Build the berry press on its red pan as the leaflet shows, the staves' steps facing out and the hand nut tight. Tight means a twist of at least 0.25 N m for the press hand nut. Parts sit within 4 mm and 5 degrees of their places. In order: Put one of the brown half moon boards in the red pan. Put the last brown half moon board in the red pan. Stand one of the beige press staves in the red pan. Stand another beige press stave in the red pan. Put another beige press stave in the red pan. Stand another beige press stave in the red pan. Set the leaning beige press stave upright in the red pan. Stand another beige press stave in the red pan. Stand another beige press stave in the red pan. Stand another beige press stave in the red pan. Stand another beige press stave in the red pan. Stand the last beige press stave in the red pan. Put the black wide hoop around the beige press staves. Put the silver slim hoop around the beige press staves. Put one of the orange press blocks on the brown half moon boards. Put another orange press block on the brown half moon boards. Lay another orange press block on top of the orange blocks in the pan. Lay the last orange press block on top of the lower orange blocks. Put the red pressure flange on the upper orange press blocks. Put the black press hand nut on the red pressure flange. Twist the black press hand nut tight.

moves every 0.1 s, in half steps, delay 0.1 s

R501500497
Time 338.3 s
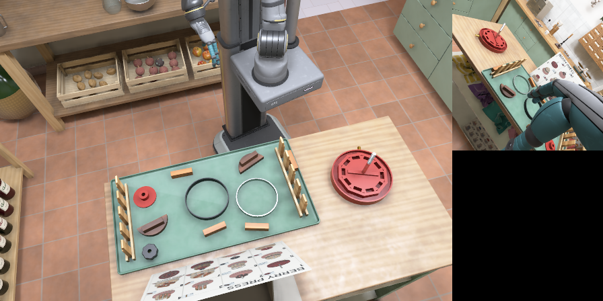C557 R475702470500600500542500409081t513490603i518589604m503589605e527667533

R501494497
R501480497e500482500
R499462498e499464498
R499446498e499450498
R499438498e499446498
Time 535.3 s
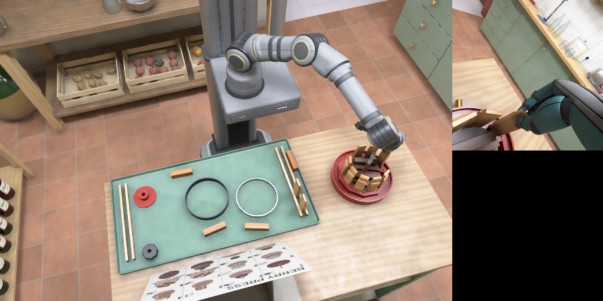C557 R612744399501600501588499548004t513533605i519549606m504549605e549682448

R497508499
hold
hold
hold
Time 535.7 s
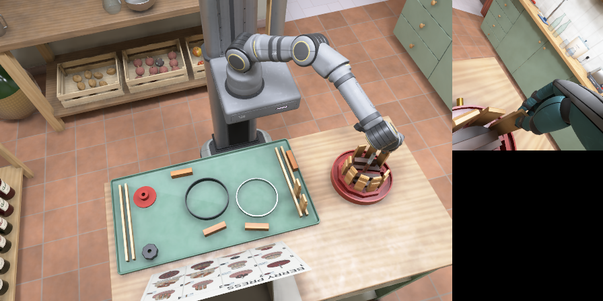C557 R612745399501600501588499548004t513533605i519549606m504549605e549682448

R497504499
R497508499501500502500
R497516499
R497522499
R498526501
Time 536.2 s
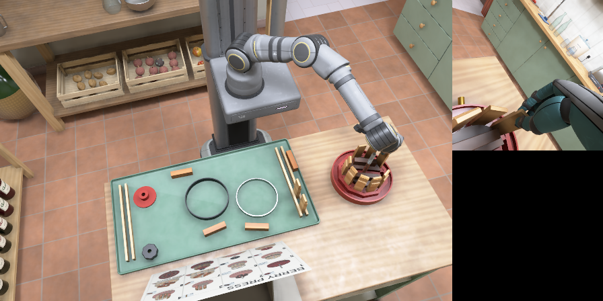C557 R612747399500600501588500548004t513533605i519549606m504549605e550683447

R498528501
R498520501
hold
hold
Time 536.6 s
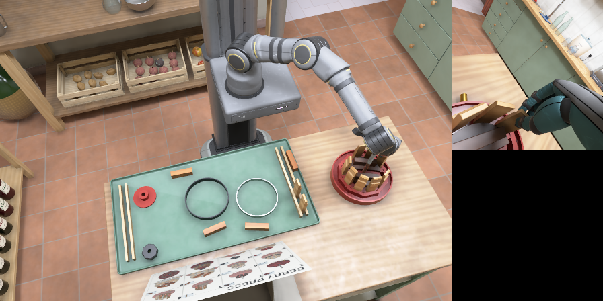C557 R612751399500600501588500548004t513533605i519549606m504549605e550684447

hold
Rt499502499i500497499m500498499
Rt501500500i500499500m500499500
Rt500499500i500501500m500501500
Rt500499500i500502500m500502500
Rt500499500i500503500m500503500
R497496499t500498500i499503500m500503500
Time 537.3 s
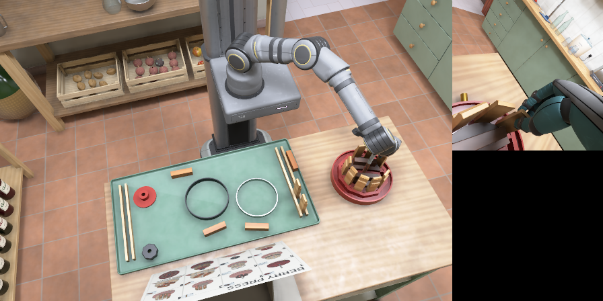C557 R612752399500600501588500548007t513531605i519550606m504550605e550684447

R497482499t500491500i500508500m500508500
R497464499t500490499m501508500
R497440499i501504499m501504500
R495422498e493480509
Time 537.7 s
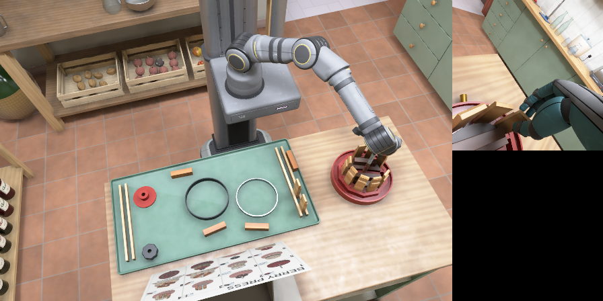C557 R612750399500600501588500548021t513524605i519557606m504558605e550683447

R485404495i501500500
R471398492500502500500
R442406484500506500500
R415424475500510500500
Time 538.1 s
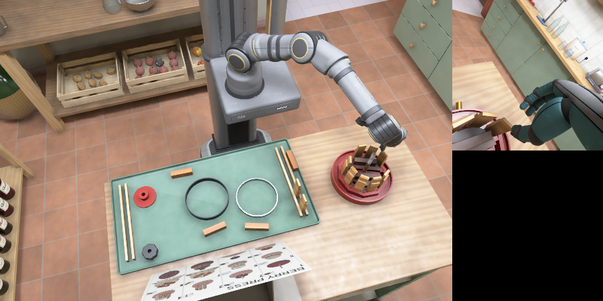C557 R611736398500600501588500548025t513521604i520559605m505558605e548679448

R392450469500512500500
R379472463500512500500
R370492462500514500500e460462507
R369504460500514500500e465470503
